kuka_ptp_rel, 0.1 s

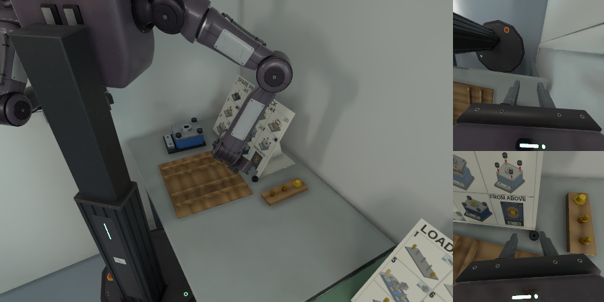R joints 10 63 -107 94 53 -48 -81, 210 -412 813, 52 -37 -77, -58 -81 0, 46. L joints -43 -1 4 129 -34 -86 -14, 228 201 940, 0 0 -100, 70 71 0, 37. Torso joints 925. Base. Camera -671 -554 1590, 76 21 -61, 24 -97 -2

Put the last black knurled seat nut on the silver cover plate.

R: PTP_REL {A1 -1.48, A2 -3.27, A3 -0.82, A4 -4.89, A5 5.18, A6 0.13, A7 -1.48}
L: PTP_REL {A1 0.00, A2 0.05, A3 -0.04, A4 0.00, A5 0.01, A6 0.01, A7 0.04}
